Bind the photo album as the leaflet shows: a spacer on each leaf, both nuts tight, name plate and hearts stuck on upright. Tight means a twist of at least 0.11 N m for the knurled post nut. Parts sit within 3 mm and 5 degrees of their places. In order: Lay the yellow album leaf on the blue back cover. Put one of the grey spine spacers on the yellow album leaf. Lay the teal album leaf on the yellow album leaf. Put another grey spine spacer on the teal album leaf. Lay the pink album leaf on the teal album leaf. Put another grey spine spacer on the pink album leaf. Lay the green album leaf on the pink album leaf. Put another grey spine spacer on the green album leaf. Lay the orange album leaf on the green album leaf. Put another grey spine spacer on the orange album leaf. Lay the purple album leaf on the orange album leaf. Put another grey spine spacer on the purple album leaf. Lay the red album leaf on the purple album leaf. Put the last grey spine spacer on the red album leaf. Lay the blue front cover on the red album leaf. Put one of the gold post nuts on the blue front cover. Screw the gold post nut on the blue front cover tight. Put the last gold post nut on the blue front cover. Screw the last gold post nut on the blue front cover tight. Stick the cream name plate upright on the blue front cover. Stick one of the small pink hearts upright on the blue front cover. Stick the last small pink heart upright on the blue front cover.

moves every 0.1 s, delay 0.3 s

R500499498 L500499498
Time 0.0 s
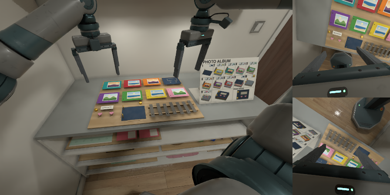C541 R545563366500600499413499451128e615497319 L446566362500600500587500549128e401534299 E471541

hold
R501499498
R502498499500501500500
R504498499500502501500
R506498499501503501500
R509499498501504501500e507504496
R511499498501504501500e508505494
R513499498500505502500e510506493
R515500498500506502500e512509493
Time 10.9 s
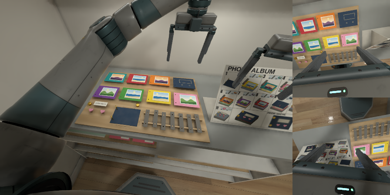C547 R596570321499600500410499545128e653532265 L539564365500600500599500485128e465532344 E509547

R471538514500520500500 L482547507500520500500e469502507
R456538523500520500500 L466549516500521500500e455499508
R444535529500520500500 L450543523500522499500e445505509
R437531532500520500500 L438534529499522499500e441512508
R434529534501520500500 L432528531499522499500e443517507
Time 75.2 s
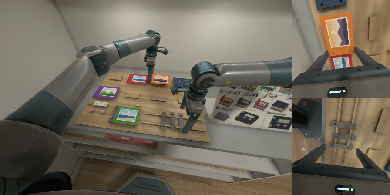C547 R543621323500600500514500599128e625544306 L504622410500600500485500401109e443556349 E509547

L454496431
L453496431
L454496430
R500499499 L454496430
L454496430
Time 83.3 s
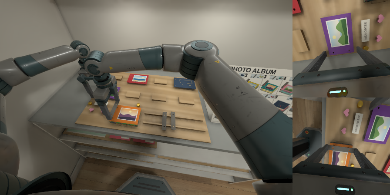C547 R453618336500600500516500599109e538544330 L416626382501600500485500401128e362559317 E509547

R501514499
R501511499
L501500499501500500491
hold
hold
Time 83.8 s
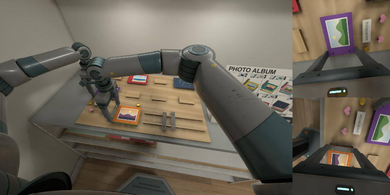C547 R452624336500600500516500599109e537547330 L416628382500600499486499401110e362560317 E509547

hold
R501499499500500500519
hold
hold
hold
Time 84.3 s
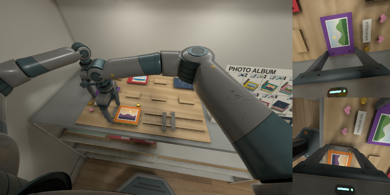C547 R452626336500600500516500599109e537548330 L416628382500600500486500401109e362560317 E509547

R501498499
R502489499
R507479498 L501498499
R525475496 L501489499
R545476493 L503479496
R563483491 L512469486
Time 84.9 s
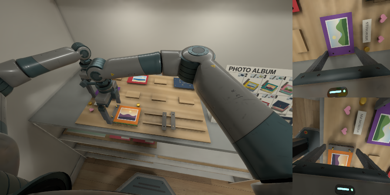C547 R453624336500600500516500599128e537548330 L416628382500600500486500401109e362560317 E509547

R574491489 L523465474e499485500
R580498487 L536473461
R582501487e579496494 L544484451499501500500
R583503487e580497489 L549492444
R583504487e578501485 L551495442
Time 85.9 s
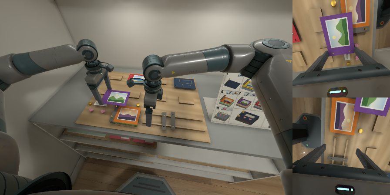C547 R505619329500600501516500599128e587542327 L439616357500600501485501401109e363555318 E509547

R546502492 L528499467
R528501494 L517499479
hold
hold
hold
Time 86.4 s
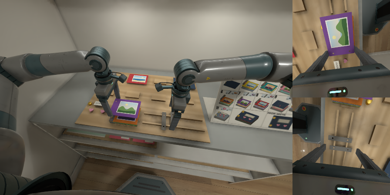C547 R530620326500600501515499599128e613544316 L455616339500600500485500401109e370555326 E509547

hold
R500508500 L496502497
R499516499 L492506496
R499521499 L491509496
R499520499e499512502 L493509497499500499500
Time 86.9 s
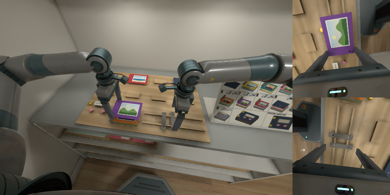C547 R532620325500600500515500599128e616544314 L456616337500600500485500401109e372555327 E509547

R500514499 L497510498
R500508499500500501475 L499510499
L500512499
L501513499
R501500499500500500500 L501513499
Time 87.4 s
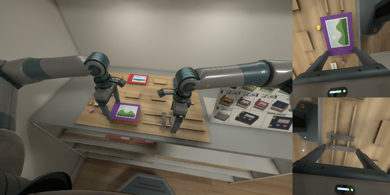C547 R532628326500600500515500599128e615548314 L454620336501600499485499401109e369557325 E509547

L501510499
R501500499500500500491 L500506499
L500502499501500500500
hold
hold
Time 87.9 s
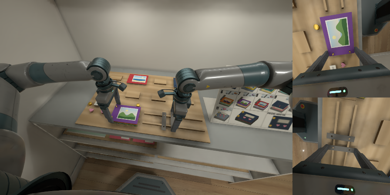C547 R532628326500600500515500599109e616549314 L454625336501600499485499401109e369560324 E509547

L501499499
hold
L501499499500500500519
hold
hold
hold
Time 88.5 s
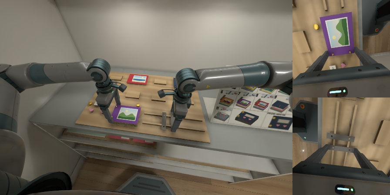C547 R532628326500600500515500599109e616549314 L454626336501600500485500401109e369561324 E509547

R500498499 L500498500
R499490499 L500489501
R494480500 L499480506
R478474502 L494475522
R459474505 L488478539
R441480508e442486529 L483485556
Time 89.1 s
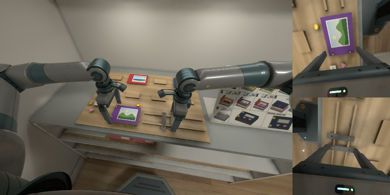C547 R532628326500600500515500599109e616548314 L453625337501600499485499401128e369560324 E509547

R429487510 L480492566e504495503
R424493510 L479497571e507495506
R423495510 L479499572501500501500
R423496509 L479501572
R423495509 L480502573
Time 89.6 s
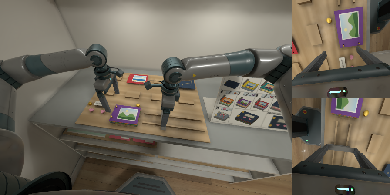C547 R516619328500600500515500599109e600542322 L449618352501600499485499401128e369557324 E509547

R422495509 L479503573
R422495510 L479505572
R425495509 L480505569
R431495509 L482505564502500501500
R444496507 L486504552e529500517
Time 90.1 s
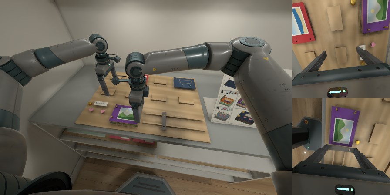C547 R485617332501600499515501599109e569542330 L441618382501600498485498401128e375556329 E509547

R458496505 L490503538e524498514
R475497503 L494501523
hold
hold
hold
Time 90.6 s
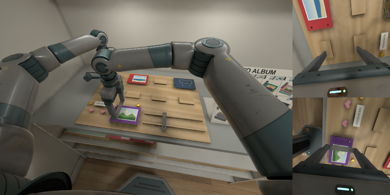C547 R459616335501600499515501599109e544542330 L434621405501600498485498401128e386556335 E509547

hold
hold
R495503499500501500500
R491506499
R490509499
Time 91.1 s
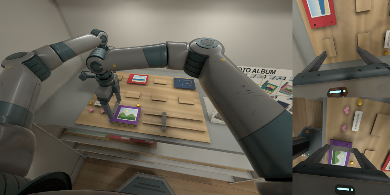C547 R456616336500600500515500599109e541542330 L433621409500600499485500401128e387556336 E509547

R493509499
R497510498
R500510498
R501511499
R501512499
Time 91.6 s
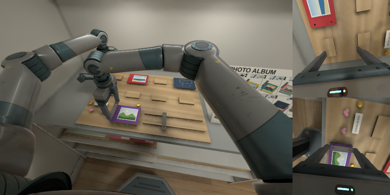C547 R453618336500600500516500599109e538544330 L433621409500600500485500401128e388556336 E509547

R501511499
R500509499
hold
hold
R501500499
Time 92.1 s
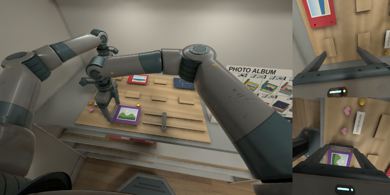C547 R453624336500600500516500599109e537547330 L433621409500600500485500401128e387556336 E509547

hold
hold
R501499499500500500519
hold
hold
hold
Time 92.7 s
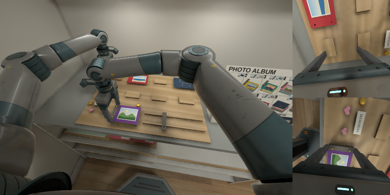C547 R452625336500600500516500599109e537548330 L433621409500600500485500401128e387556336 E509547

R502494498 L506499500
R505484498 L515498503
R517478496 L531498507
R537477493 L548498512
R557483490 L562499515
R572490488 L569499517
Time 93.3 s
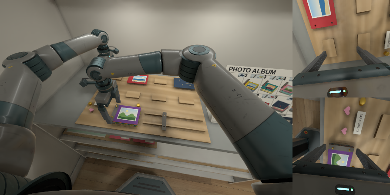C547 R453623336500600500516500599128e538547330 L435621409500600500485500401128e389556337 E509547

R579497486 L565499516
R581501485 L553498513
R582504484e578499491 L536498508e538497509
R582505484 L520498504
R580505484
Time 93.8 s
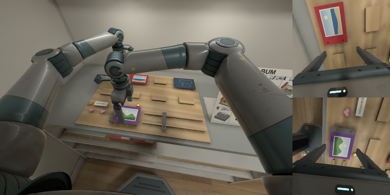C547 R473617333499600500516500599128e559542331 L456621415500600499485499401128e408556345 E509547

R578505485
R568505486
R555504489499499499500
R537502492
R521501495
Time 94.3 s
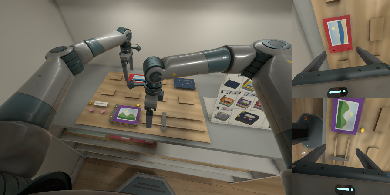C547 R505619327499600501516500599128e590542326 L465620418500600499485500401128e417555347 E509547

R509500497500500499500
hold
hold
hold
hold
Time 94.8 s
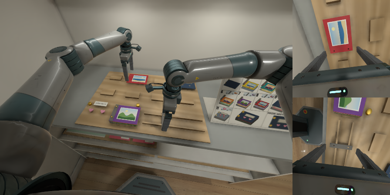C547 R520620325500600500515500599128e604543320 L465620418500600500485500401128e417555347 E509547

hold
L499499499
hold
hold
L500499498
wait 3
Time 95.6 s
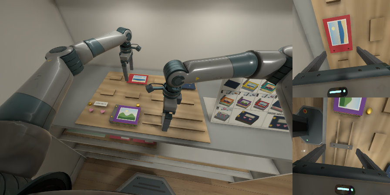C547 R520620325500600500515500599128e604543320 L465621418500600500485500401128e417555347 E509547

L501507499
L501515499
L501520499
L501519499
L501514499
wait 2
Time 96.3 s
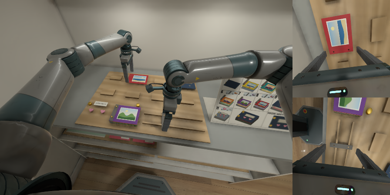C547 R520620325500600500515500599128e604543320 L465624418500600499485499401128e417557347 E509547

hold
L500499499501499500475
hold
hold
L500499499500500500500
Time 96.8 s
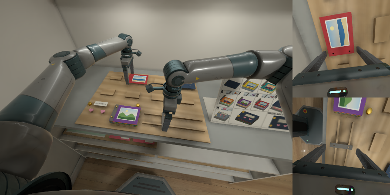C547 R520620325500600500515500599128e604543320 L465628418500600500485500401128e417560347 E509547

hold
L500499499500500500491
hold
hold
L500489497
L500479492
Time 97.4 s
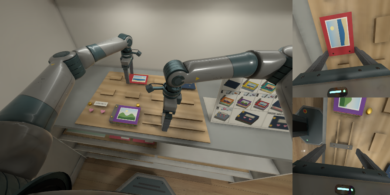C547 R520620325500600500515500599128e604543320 L465628418500600500485500401110e417560347 E509547

L498471475
L495472455e463489492
L492479437e448492485
Re499499500 L491486425
L490492418
L490495415
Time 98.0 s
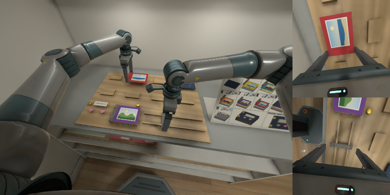C547 R520621325500600500515500599128e604543320 L465622412500600501486501401110e410557345 E509547

L490496415
L490496415
L491496415498501500500
L491496415
L491496418e475498483
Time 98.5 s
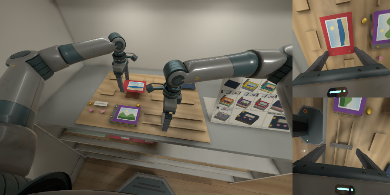C547 R520620325500600500515500599128e604543320 L461618382500600502486502401110e388555337 E509547

L491496423
L493497436
L495497451
L497498470
hold
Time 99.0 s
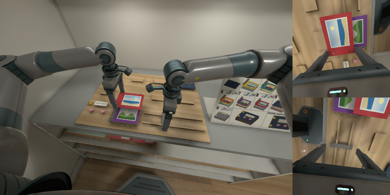C547 R520620325500600500515500599128e604543320 L458616350500600502485502401110e375555329 E509547

hold
hold
hold
R500507499 L496503497
R500515499 L491507496
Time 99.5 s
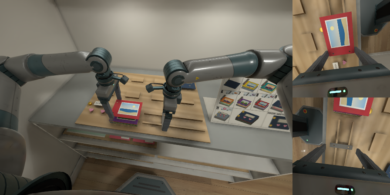C547 R520620325500600500515500599128e604543320 L456616337500600500485500401110e372555327 E509547

R500521499 L491509496
R500520499 L494510497
R500515499 L497510498
R501508499500500500475 L500511498
L500510499
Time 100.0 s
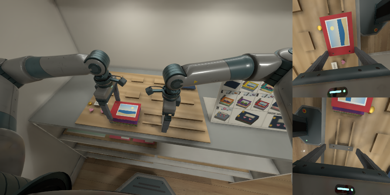C547 R520625325500600500515500599128e604545321 L454618337500600500485500401110e370556325 E509547

L501509499
L501508499
R500501499500500500491 L501507499
L501505499
hold
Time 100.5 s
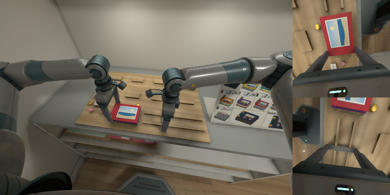C547 R520628325500600500515500599109e604548321 L453622336500600500485500401110e370559325 E509547

hold
L500499499
hold
hold
L500499499500501500519
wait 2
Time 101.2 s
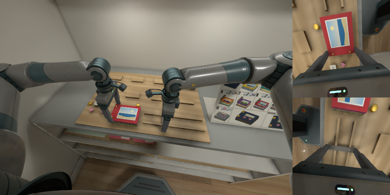C547 R520628325500600500515500599109e604548321 L453624336500600500485500401110e369560325 E509547

L501499499
L500494501500499500500
L499484503
R500495499 L494478515500491500500
R498485499 L485478534500478500500
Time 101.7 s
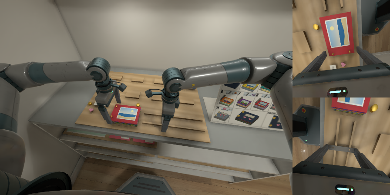C547 R520628325500600500515500599109e604548321 L453624336500600500484500401128e369560325 E509547

R487476501 L477484552500465500460
R469472505 L470491565500458500460e494493495
R449476508e450485519 L467496572500455500460
R434483511e436488522 L465499576501455500460
R426490512 L465502575501454500460
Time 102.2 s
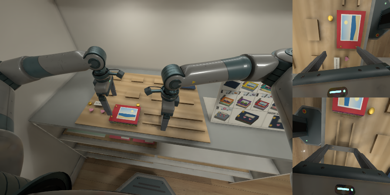C547 R519625325500600500515500599109e603546321 L449618345500600500503500400128e367557323 E509547

R423493512501500501500 L466505573501454501480
R422494513 L471507563501454501500
R422495513 L477508550501455501500
R423495512 L485506534502462501500
R426495511 L492504519502475501500
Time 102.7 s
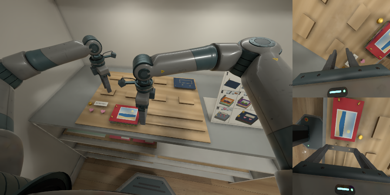C547 R491618330501600499515501599109e578541329 L435618377501600499566498425039e368556323 E509547

R436495510
R449496508
R466497505
R482498503
hold
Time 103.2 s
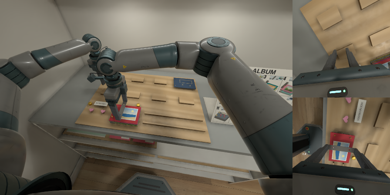C547 R462616335501600499515501599109e549542331 L430621389501600500590499457039e372557326 E509547

hold
hold
hold
R495502499
R491505499500501500500
R491508499
